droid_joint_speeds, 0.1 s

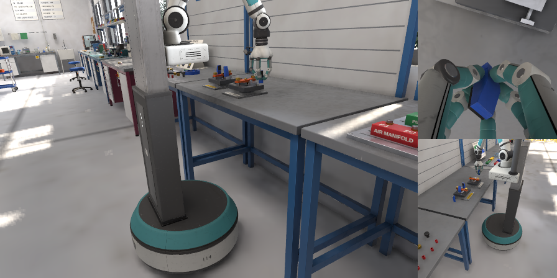R joints 22 22 130 -1 27 15, 424 -148 927, 0 -1 -100, 80 -60 1, 17, tips 0 -19 147, 16 -5 147, 8 12 147, -8 13 147, -13 -4 146. Torso joints 741. Base. Camera -394 -1323 1150, 37 86 -35, 91 -42 -6

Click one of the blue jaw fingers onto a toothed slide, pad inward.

[-0.54, -0.27, 0.20, 0.05, 0.07, -0.26, 0.99, 0.000, 0.000, 0.000, 0.000, 0.000, 0.000, 0.000, 0.000, 0.000, 0.000, 0.000, 0.000, 0.000, 0.000, 0.000, 0.000, 0.000, 0.000, 0.00]
